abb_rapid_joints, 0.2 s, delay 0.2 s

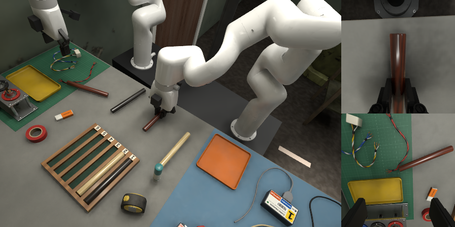R joints 84 -39 -67 113 -35 86 -154, 490 -355 189, 0 0 -100, 0 100 0, 89. L joints 33 -4 13 137 1 48 -132, 348 35 31, 0 0 -100, -5 100 0, 19. Camera 805 327 705, -55 -30 -78, -62 77 14
T_ROB_R: MoveAbsJ [84.3,-38.5,-66.7,112.7,-35.1,85.7,-153.9], vmax, fine, tool0;
T_ROB_R: g_MoveTo 89.0;
T_ROB_L: MoveAbsJ [33.0,-4.1,12.7,136.5,1.0,47.5,-132.3], vmax, fine, tool0;
T_ROB_L: g_MoveTo 19.2;

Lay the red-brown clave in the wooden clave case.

T_ROB_L: MoveAbsJ [33.0,-6.2,12.5,134.8,1.5,51.2,-132.4], vmax, fine, tool0;
T_ROB_L: g_MoveTo 9.1;
